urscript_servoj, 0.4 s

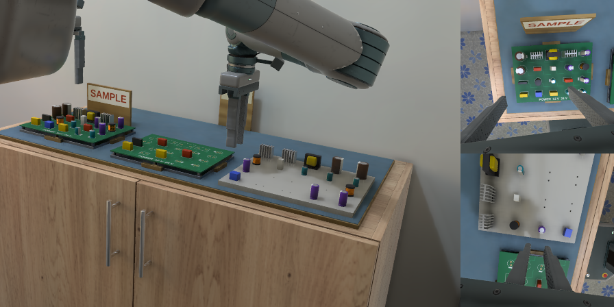R joints 61 46 -72 107 71 -93 -27, 568 -258 92, 0 0 -100, -100 9 1, 27. L joints 66 44 -63 100 74 -102 50, 617 283 169, 0 0 -100, 0 -100 0, 128. Torso joints 776. Base. Camera -573 -622 446, 90 30 -31, 33 -94 8
servoj([1.0712, 0.8008, -1.2492, 1.8651, 1.2322, -1.6199, -0.4759]) # right
rq_move(200) # right
servoj([1.1455, 0.7692, -1.0994, 1.7401, 1.2948, -1.7757, 0.8700]) # left
rq_move(0) # left
set_torso([0.776])
set_base([0.000, 0.000, 0.0000])

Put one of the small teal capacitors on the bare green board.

servoj([1.0675, 0.9461, -1.2106, 1.6886, 1.2777, -1.5471, -0.7817]) # right
set_base([0.000, 0.000, 0.0002])
